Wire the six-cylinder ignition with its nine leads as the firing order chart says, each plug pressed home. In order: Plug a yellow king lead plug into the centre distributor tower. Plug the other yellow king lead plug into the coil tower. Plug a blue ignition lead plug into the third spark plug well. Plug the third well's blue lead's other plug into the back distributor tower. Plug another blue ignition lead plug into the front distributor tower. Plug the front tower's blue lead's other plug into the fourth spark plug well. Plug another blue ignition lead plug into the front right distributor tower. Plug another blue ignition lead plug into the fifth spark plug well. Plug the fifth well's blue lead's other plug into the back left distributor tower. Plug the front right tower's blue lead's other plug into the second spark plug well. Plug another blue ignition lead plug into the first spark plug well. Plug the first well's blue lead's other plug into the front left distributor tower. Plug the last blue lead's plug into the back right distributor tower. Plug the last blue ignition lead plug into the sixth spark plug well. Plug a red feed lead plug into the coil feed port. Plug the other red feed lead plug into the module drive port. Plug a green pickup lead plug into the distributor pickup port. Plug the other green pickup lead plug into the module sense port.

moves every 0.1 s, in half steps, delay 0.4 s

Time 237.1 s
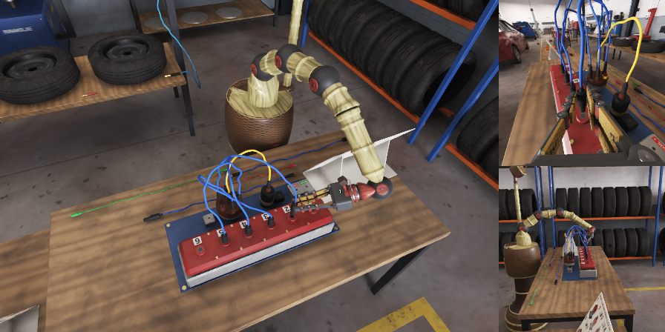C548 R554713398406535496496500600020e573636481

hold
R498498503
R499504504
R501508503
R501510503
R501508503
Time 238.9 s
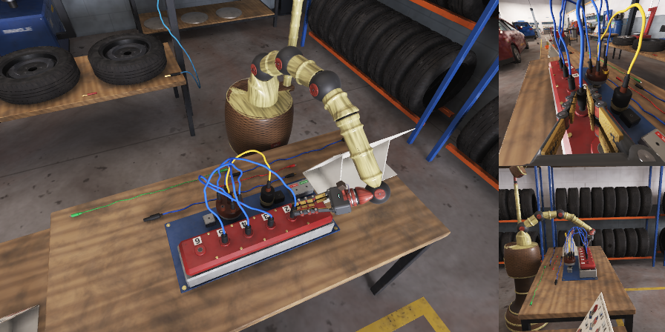C548 R554720398406535496495500600020e574641480

R496512502
R494516501
R496520499
R496522499
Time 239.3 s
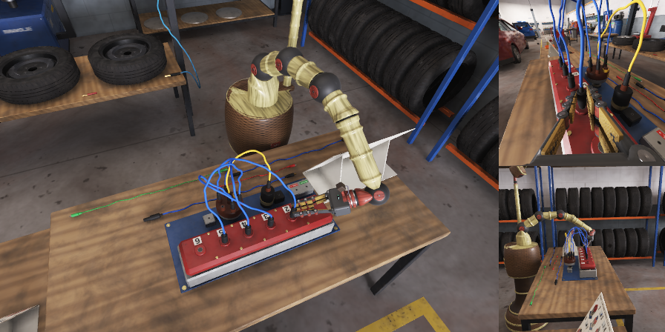C548 R554722398406535496496500600020e574642479

R494526501
R494524501
R496522502
R496522502
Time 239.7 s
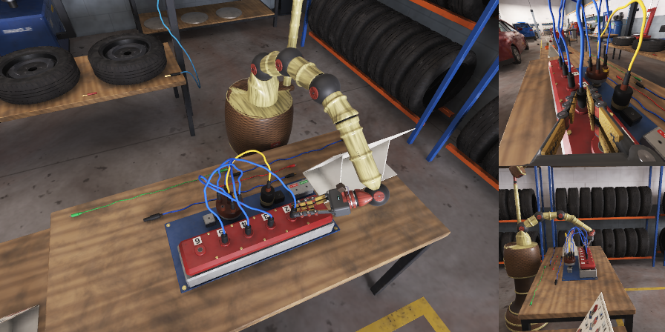C548 R554723398406534496496500600020e574644479

R496528502
R496532502
R498498499500500500500
R497498501502498497500
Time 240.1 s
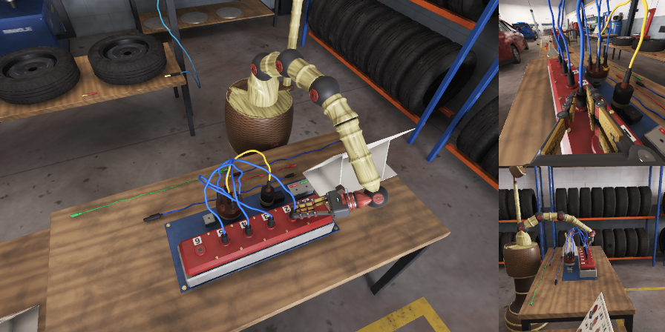C548 R554725398406534496496500600020e575646478

hold
hold
hold
R499498502498500499500
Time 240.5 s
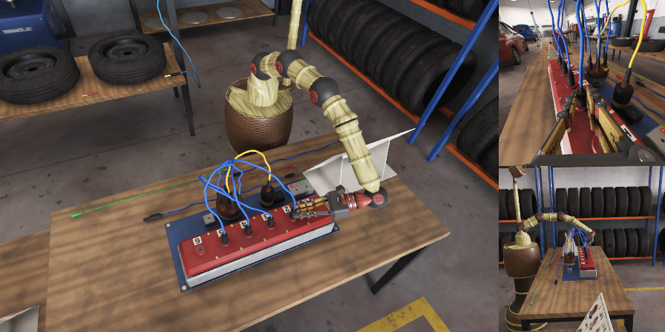C548 R554725398406533496496500600020e575648478

hold
R498496503499500497500
R498492503
hold
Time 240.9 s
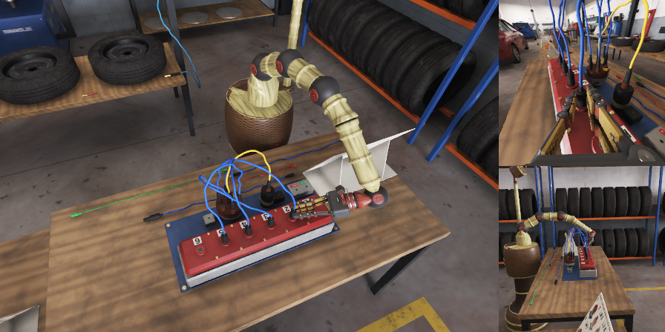C548 R554725398406534496496499600020e575645478

hold
hold
R501496503
R501498503500500500510
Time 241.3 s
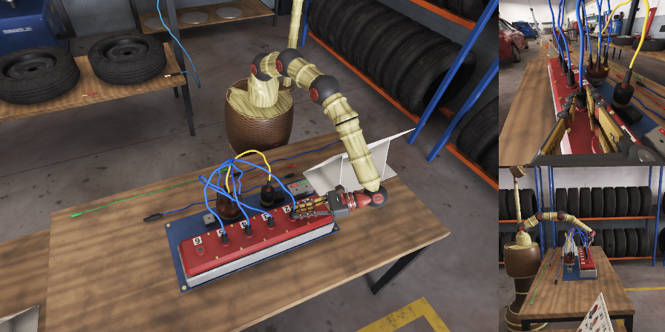C548 R554725398406535496496499600020e574644479

R501500503500500500508
hold
hold
hold
hold
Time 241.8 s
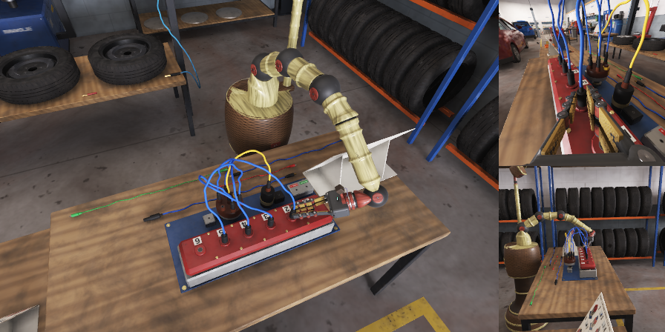C548 R554725398406535496496499600020e574644479

R496496502
hold
hold
hold
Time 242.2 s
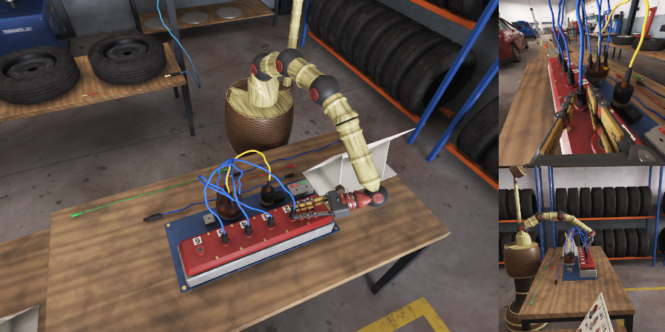C548 R554725398406535496496499600028e574644479

hold
hold
R496496502
hold
hold
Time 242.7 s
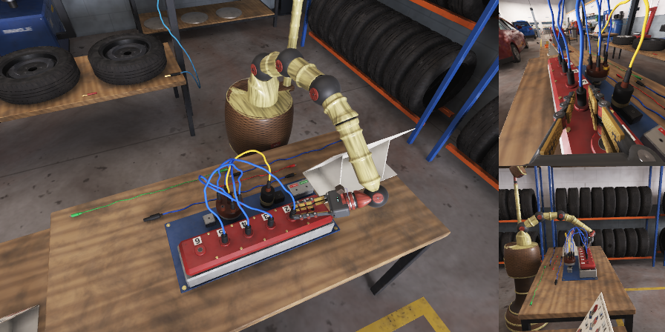C548 R554725398406535496496499600028e574644479

hold
R521490504
R547480509499500497500
R572464521499498494500
R579448537499496490500
R569430552500496486500
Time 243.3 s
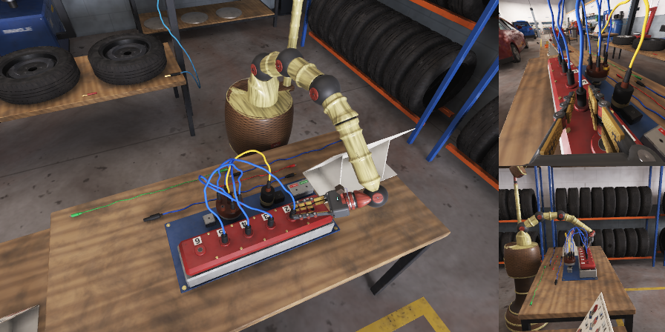C548 R554725398406535496496499600028e574644479

R551420562502496482500
R532414568503496481500
R520414572503494478500
R510414576503494478500
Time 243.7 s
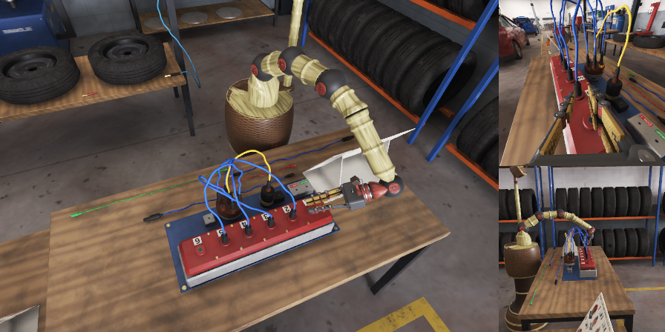C548 R569717403408539494494500600028e580640483

R510416580504496476500
R512422584505496474500
R516430589506496473507
R521442597507494471500
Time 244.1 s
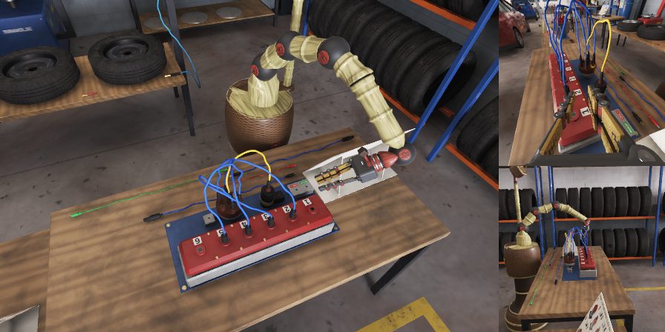C548 R576701417415552490489500599028e579618496

R524454602506494468500
R529474605506494468500
R536492607508496469500
R541508605509496468500
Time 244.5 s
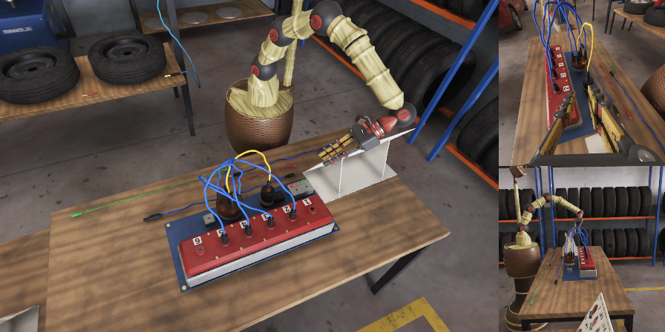C548 R580686435426566488484500599028e570596513

R543520602509496468500
R544530600508494469500
R547538597510494470500
R549544594510496470500
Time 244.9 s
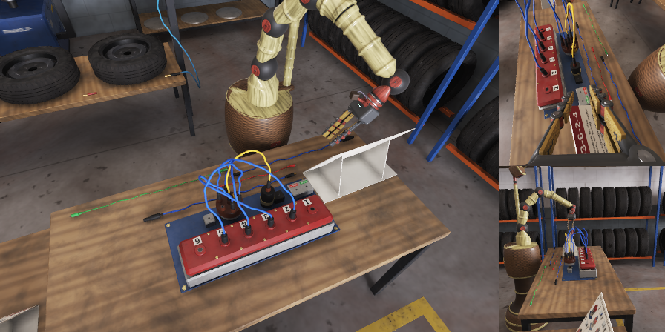C548 R587682456442581487479501598035e560582531

R548550591510496470500
R549554589510496470500
R548556588510494470500
R550558585510494470500
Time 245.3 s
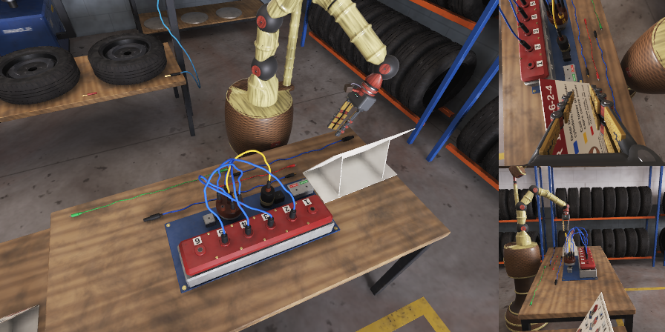C548 R597689476461591489475501597035e553576543

R549562582510494470500
R551564579512494470500
R551566579512494470500
R551568576511492469500
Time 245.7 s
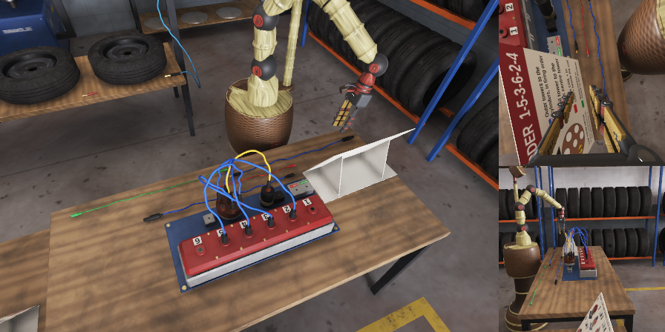C548 R608700494479598493472501596035e550575550

R551570576511492469500
R550572573512492470500
R550574570512492470500
R547578567512494470500
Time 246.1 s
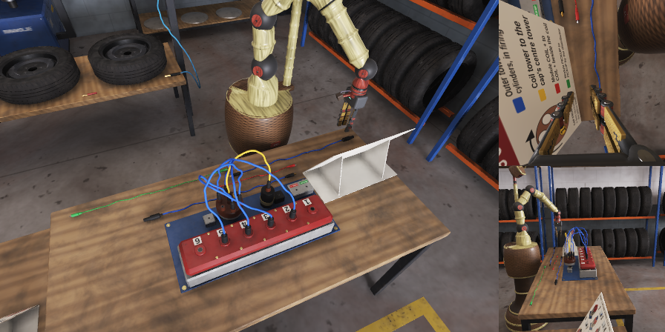C548 R619714511499600499468500595035e550576553

R542580561511494472500
R533578548510494478500
R525572535506496483500
R513558520505498489500
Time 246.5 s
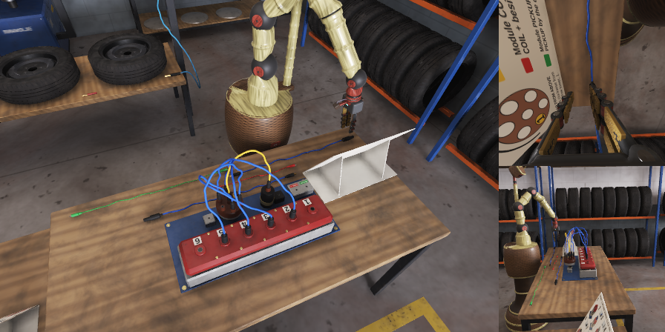C548 R630729526518598507462500593035e555581552

R504544512
R501522503501500496500
hold
hold
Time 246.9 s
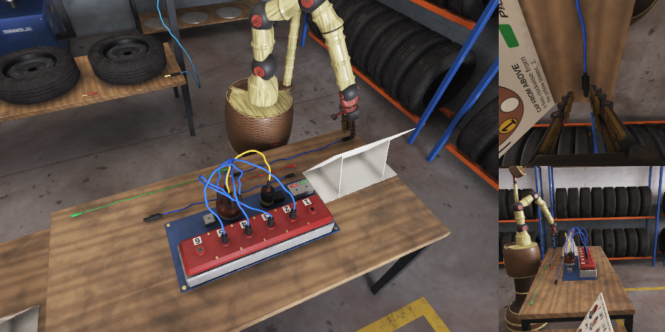C548 R637745535531594513460500591035e562592551

hold
R496498499
R493500500
R490504501
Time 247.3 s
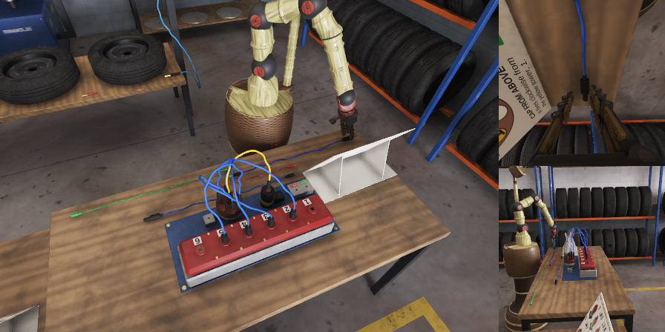C548 R637750535533594514459500591035e563597550

R488506500
R488506500
R488504500499500502500
R488504500
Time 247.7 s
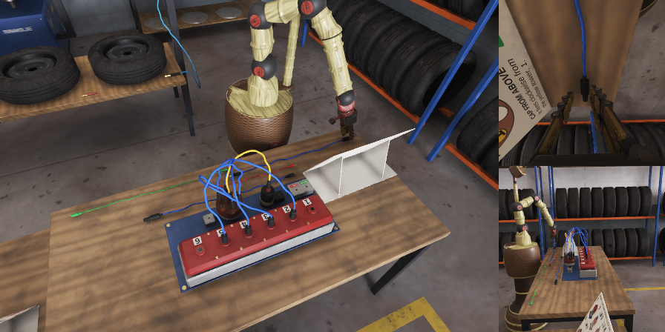C548 R637750535533593514459500591035e563597550

R488504500
R488504500
R488504500502498501500
R488506500
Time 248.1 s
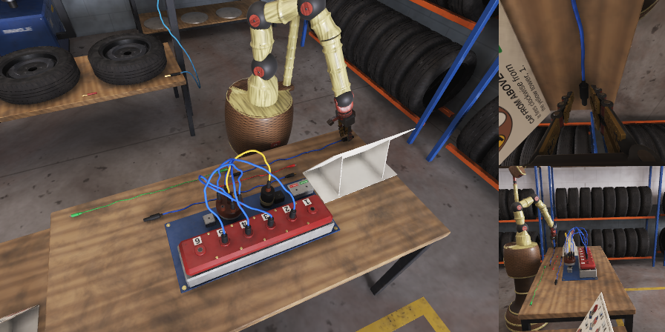C548 R635752535532594514459500591035e562598550

R491506499
R496506502
R502504504
R504504505
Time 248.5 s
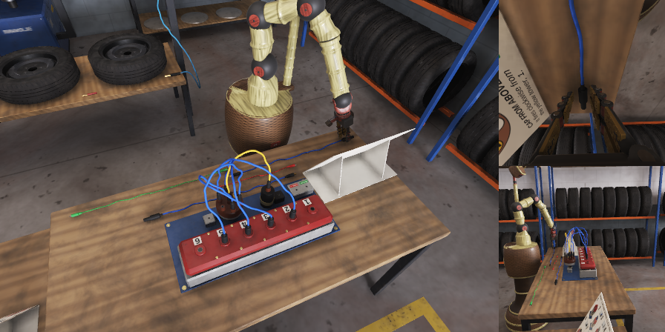C548 R633754535531594515459500591035e562599550

R505506503
R505506503
R504506505
R504506505
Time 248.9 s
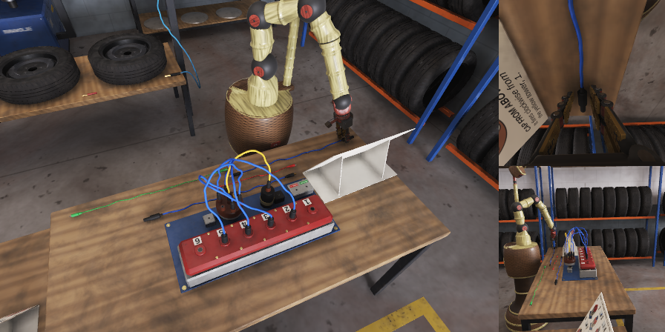C548 R633755535531594515459499591035e563600549

R497496501
hold
hold
hold
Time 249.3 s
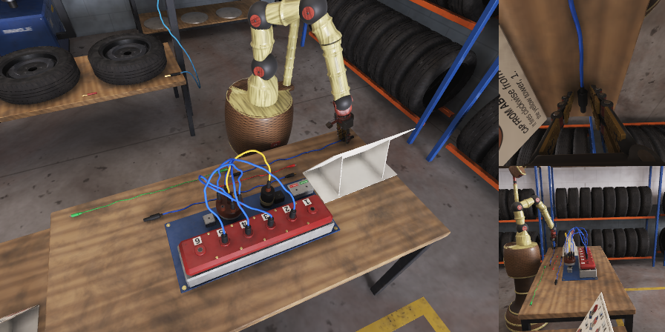C548 R634757536531594515459499591035e565602549

hold
hold
hold
R497496501500500500465
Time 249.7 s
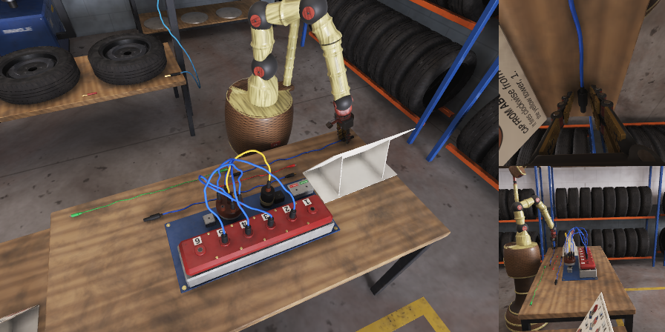C548 R634757536531594515458499591035e565601549

hold
hold
hold
hold
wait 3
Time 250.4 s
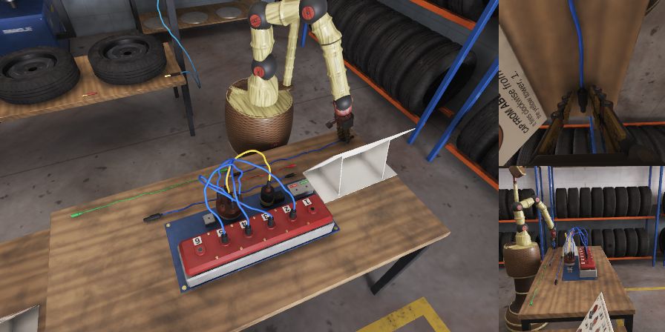C548 R634757536531594515459499591035e564601549

hold
hold
hold
hold
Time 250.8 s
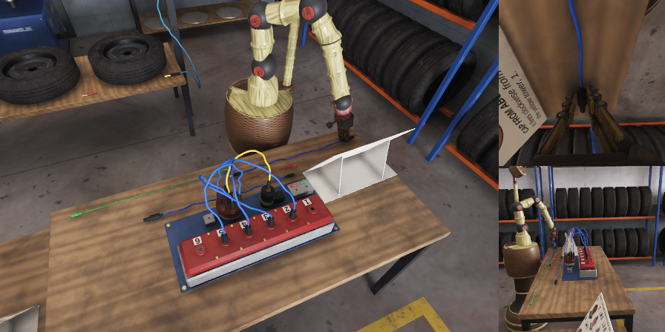C548 R634757536531594515459499591021e564601549

R489474495499502502500
R479448489498502503500
R465424473493502510500
R451416458491502518500
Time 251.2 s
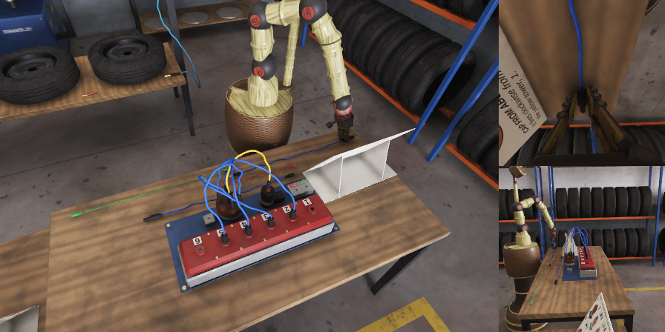C548 R634757536531594515459499591020e564601549

R444414447491504525500
R438422441490506530500
R434428433486508532500
R432430429486506532500
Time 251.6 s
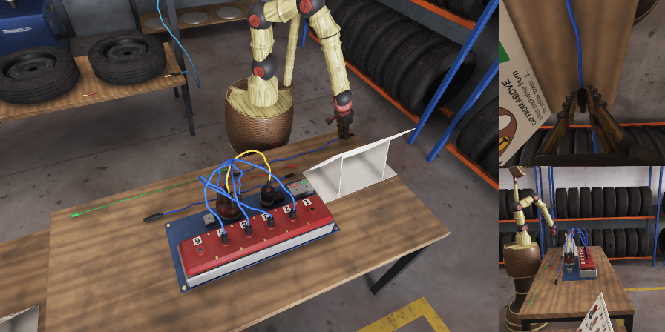C548 R630748533529595513460500592020e561594550

R430430428486504532500
R430432428486504532500
R431434426486504532500
R431434426486504532500
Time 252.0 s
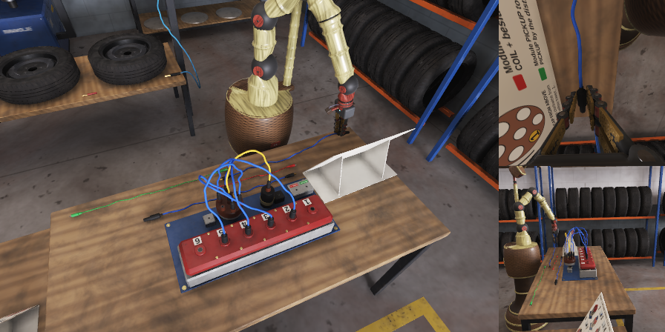C548 R619732521512599506463499593020e555580550

R432434425488504530500
R430434424488502530500
R431436422489502531500
R434438421489504531500
